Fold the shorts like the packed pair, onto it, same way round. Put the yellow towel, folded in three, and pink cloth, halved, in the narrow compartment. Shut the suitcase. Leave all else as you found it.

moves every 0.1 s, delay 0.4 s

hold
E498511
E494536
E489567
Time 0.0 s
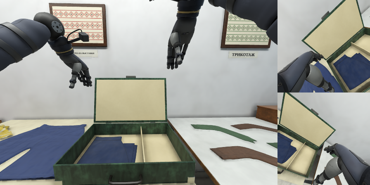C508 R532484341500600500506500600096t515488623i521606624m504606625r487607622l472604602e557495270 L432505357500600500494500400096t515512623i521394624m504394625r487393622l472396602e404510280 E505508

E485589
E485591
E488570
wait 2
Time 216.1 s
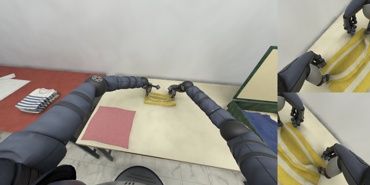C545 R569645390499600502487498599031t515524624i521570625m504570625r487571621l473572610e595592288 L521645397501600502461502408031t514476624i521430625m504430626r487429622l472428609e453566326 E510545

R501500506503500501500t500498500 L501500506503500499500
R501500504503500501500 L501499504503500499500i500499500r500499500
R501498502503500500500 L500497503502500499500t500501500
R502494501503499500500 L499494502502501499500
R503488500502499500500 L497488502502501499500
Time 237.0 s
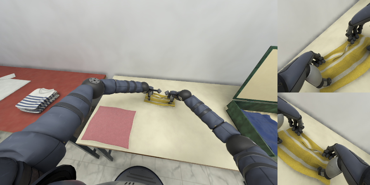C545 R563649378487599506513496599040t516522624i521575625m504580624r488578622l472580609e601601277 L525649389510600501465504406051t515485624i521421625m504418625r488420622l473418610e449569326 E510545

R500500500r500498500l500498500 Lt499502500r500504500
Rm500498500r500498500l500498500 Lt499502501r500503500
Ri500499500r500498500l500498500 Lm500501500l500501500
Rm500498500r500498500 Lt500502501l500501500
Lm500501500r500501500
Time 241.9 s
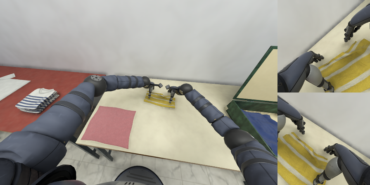C545 R564641382487599505513497599096t515490624i521603625m504604625r487604622l473600605e599598282 L526641394509600500465503406096t515509624i521399626m504397626r487397622l472398604e452565326 E510545

R501493488501498498500i500496500m500495500r500496500l500494502 L493493489501500501500t500497500i500503500m500505500r500504500l500505502
R501493487t500503500i500496500m500495500r500496500l500498501 L492494488t500496500i500504500m500505500r500504500l500504502
R502494486500499498500t500508500m500495500r500496500l500494503 L492494487t500491500i500505500m500506500r500504500
R502495485500498498500t499502500i500496500m500495500r500496500l500495502 L491493487501500500500t500497500i500504500m500505500r500504500l500504501
R502494485500498498500t500507499m500495500r500496500l501492502 L491494487t500493500i500504500m500505500r500510500l500507501
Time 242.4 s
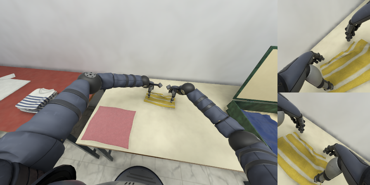C545 R564637379490599506510495599084t515497625i521595626m504598625r487597622l472598606e603597279 L524637391509600502464505407085t515503625i521405626m504402625r488402622l472404607e447561327 E510545

R501494486500498498500t500501499i500497500m500495500r500496500 L492495487501501501500t500497500i500505500m500505500r500504500l500505501e487491499
R501495487t500508500i500491500m500495500r500490500l500494500 L492495488t500491500i500510500m500510500r500505500l500506500e491491500
R501496487500498499500t500504500i500496500m500495500r500496500 L493495489t500498500i500504500m500505500r500505500
R501496489501498498500t500510500i500492500m500495500r500491500l500495500 L494496490501500501500t500492500i500505500m500505500l500505500
R501496491501498498500t500503500m500495500r500495500l500496500 L495496492t500498500i500505500m500505500r500505500l500503500
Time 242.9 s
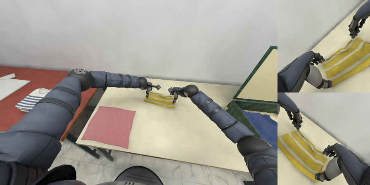C545 R566634371493600506507494600071t515504625i521589626m504590625r488591622l472589609e608597274 L520634384508600503464506407071t515496625i521410626m504410625r488410622l472412609e438558327 E510545

R501498494t500503500m500495500r500495500 L496498494t500498500r500505500
R500499497t500503500i500497500m500495500r500497500 L498499497t500497500i500504500m500504500
Rt500504500i500497500m500499500 Lr500503500l500501500
Rt500501500i500498500m500498500 Lt500496500i500503500
Rt500504499i500497499m500498499 Lt500499500i501500500
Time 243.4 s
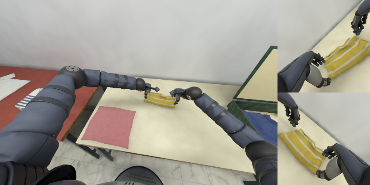C545 R566631365496600507503493600052t515514625i521580626m504582625r488580622l473581609e612596270 L516631378506600505463507407053t515487625i521420626m504419625r488418622l472419609e433555327 E510545

R499501500t499500500i500500499m500499500 L501502499t500499500i500499500
R499505500500501499500i500501500 L501506499500502500500i500499500
R498510500500502499500t500499500 L502509500500503500500
R497513500500502500500 L503512500501503500500
R497514499500502500500e498504499 L504514500501503500500
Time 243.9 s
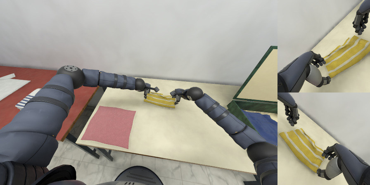C545 R566631364496600507503493600045t515517624i521576626m504577625r488577622l473580609e613596270 L515631377506600505463507407045t515484625i521424626m504423625r488423622l472421609e432554326 E510545

R498515499501503500500 L504516500500502500500
R498515500501503500500 L504516500500502500500
R497516499500502500500 L503516499500503500500
R498515499500502500500 L502515499500503500500e505507500
R499514499500502500500 L502513499501503500500e505504500
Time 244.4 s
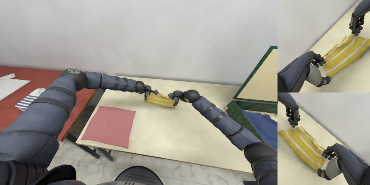C545 R565637364497600507506493600045t515517624i521577626m504577625r488577622l473580609e611598269 L517636377506600505459507409045t515483625i521423626m504423625r488423622l472421609e434558326 E510545

R499512499500502500500 L502511500501502499500e504506500
R499510500 L501511500e502508499
R500509500 L500509500e501507499
R500508500 L499507500e500506499
R500506500 L500506500
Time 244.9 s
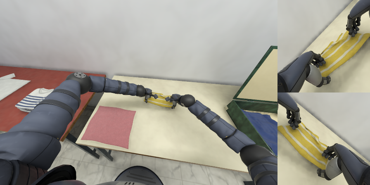C545 R564645363497600508511493599045t515517624i521577626m504577625r488577622l473580609e609602268 L519645377506600505455508411045t515483625i521423626m504423625r488423622l472421609e437562326 E510545

hold
Rt500501500i500499500r500495500l500495500 Lt500497500i500502500r500505500l500505500
R500503501501500500500t501507500i500496500m500498500r500494500l500494500 Lt501493499i500504500m500502500r500506500l500506500
Rt501512498i500493499m500496499 L500504501501500500500t501487498i500506499m500503499
R500504501501500500500t502520496i500490498m500494498l500497500 Lt502480496i500509498m500505499r500503500l500503500
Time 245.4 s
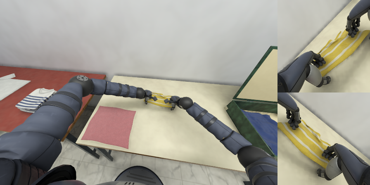C545 R564649364497600508512492599045t515517624i521577626m504577625r488577622l473580609e608603268 L519649378507600506454508411045t515483625i521423626m504423625r488423622l472421609e438566326 E510545

Rt501516497i500492498m500494499r500497500l500497500 L500503502501500500500i500508498m500505499r500503500l500503500
R500502502501500500500t500511498i500494499m500495500r500496500l500496500 L500502502501500499500t501488497i500507499m500505499r500504500l500504500
R500501501502500500500t500506499i500495499m500495500r500496500l500496500 L500501501502500499500t500492498i500506499m500505499r500504500l500504500
Rt500503500i500496500m500496500r500496500l500495500 L500501500t500497500i500504500m500504500r500504500l500504500
R500501500501500500500m500496500r500496500l500496500 Lt500498500i500503500m500504500r500503500l500503500
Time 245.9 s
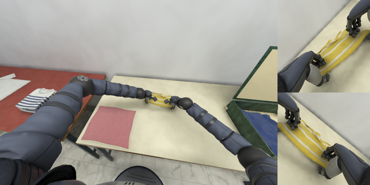C545 R564650364497600509512491599029t516528622i521570625m504574624r488571622l473574609e608604268 L519649378507600506454509412029t516472623i521430625m504426624r488429622l472427609e438566326 E510545

Rt500499501r500496500l500496500 L501501501501500499500t499501501m500503501r500504500l500503500
R501501501501500500500t499500500i500498500m500497500r500497500l500497500 L501501501l500503500
Rt499499500i500499500r500497500l500497500 Lt499502501r500503500l500503500
R501502501501500499500t500504499i500497500m500497500 L501501500501500500500t500499500i500501500m500502500r500502500l501503500
Ri500497500m500497500 L501502501t500499500r500502500
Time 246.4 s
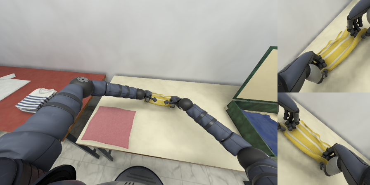C545 R564650365498599512511489599011t516539621i521562623m504568624r488566622l473568609e608604267 L519650378508599508454511412010t517460620i521438623m504432624r488434622l472432609e437567326 E510545

R500501501501500500500t501509498i500495499m500496500r500499500l500499500 L500502501501500499500t500495499i500503500m500503500
R500502501t500509497i500494498m500496499r500498500l500498500 L500502501t501490497i500506499m500504500r500501500l500501500
Rt500509497i500494498m500495499 L500502501t501490496m500504499r500501500l500501500
R500502501501500500500t500509497i499493498r500498500l500498500 L500502501501500500500t501492497i500506498m500505499r500502500l500502500
Rr500498500 L500502501t501492497r500503500l500502500
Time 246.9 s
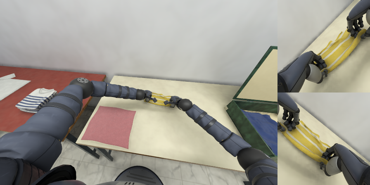C545 R564650365498599514511486598008t516539621i521560624m504564624r488562622l473563609e608605267 L519650378509599510454513412008t516461621i521440623m504435624r488438622l472437609e437568326 E510545

R500502501501500500500m500497500l500498500 L500502501501500499500l500502500
Rt501510496i500492498m500496500r500498500l500498500 Lt501491497i499507498m500503499l500502500
R501502501501501500500 L500502501m500503499r500501500
Rt501511496i500491497r500498500l500498500 L501502502500500500500i499508498
R501503502500500500500m500497499 L501502502501500500500t501491496m500504499r500501500l500501500
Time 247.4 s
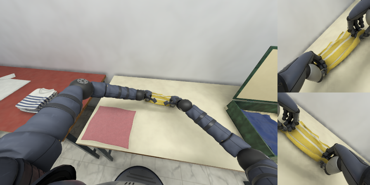C545 R564650366498599516511484598002t516543621i520559624m504560624r488559622l473561609e607605266 L520650379510599512454516412000t516456620i521442624m504440624r488441622l473439609e436569326 E510545

Ri500491497m500496499 Li500509497
Rt501512495r500499500l500499500 Lt501490496r500501500l500501500
Ri499490497 Ll500501500
Li499509497m500504499
R500503501r500499500 L500502502t501489496l500501500
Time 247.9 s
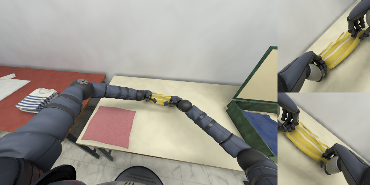C545 R565650366499598518512482598001t517543621i521558624m504559624r488556622l473558609e607606266 L520650380511598514454517413000t516456621i521442624m504440624r488443622l473441609e436570326 E510545

Rm500496499l500499500 Lr500501500
Rt501513495 Li499510497
R501503501i500490497 Ll500501500
Lt501488495m500504499
Rt501514495r500499500l500499500 Lr500501500
Ri499489496 Li500511496m501504499
Rm500496498 Ll500501500
Ri499488496m500495498r500499500l500499500 Lm501505498
Rt501514494 L500503501
hold
Rt501515494r500499500
R501501501 L500501501499500500500
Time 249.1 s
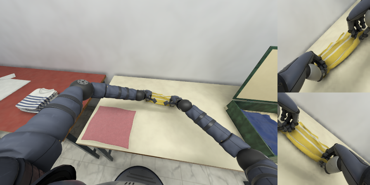C545 R565650367499598518511482598000t517543622i520558625m504557624r488553622l473555609e607605267 L520650380511598514454518413000t516456622i521442625m504442624r488446622l472444609e436570326 E510545

R501499501 L500499501
R501497502 L500497502
R500494501499500500500m501496499l500499500 L500494502
R500492501i500487496 L500492501499500501500t501487495
R500491501 L500491500
R500491501m500496498r500499500 L501491500r500501500
R500491501499500500500t501515493i499487495m500495498 L500491501i499512496
